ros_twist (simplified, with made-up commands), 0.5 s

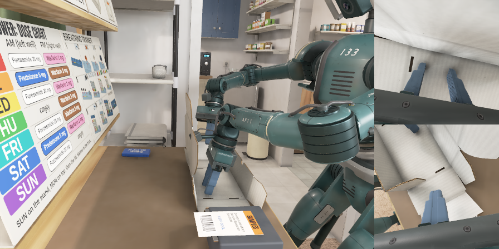R 441 -155 89, 17 47 -87, 96 -29 3, 0. L 471 64 26, 27 0 -96, 0 -100 0, 40. Base. Camera 596 795 387, -8 -97 -24, -100 7 3

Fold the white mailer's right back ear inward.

right_twist: {linear: {x: 0.121, y: -0.041, z: 0.025}, angular: {x: 0.10, y: -0.38, z: 0.57}}
right_gripper: {position: 0.000}
left_twist: {linear: {x: 0.000, y: 0.000, z: 0.000}, angular: {x: 0.00, y: 0.00, z: 0.00}}
left_gripper: {position: 0.040}
cmd_vel: {linear: {x: 0.000, y: 0.000}, angular: {z: 0.000}}
